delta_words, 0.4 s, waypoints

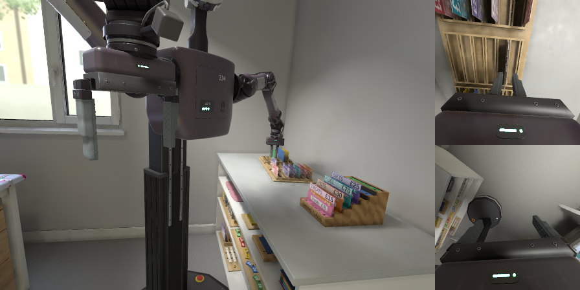R -117 64 307, 0 100 0, -64 0 -77, 110. L 393 325 1396, 0 100 -1, -100 0 2, 20. Base. Camera 1198, 1 19 98, 100 -4 0

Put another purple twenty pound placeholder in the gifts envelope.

R right 0 tipaway 0 L right 2 down 12 tipaway 0 B500500501
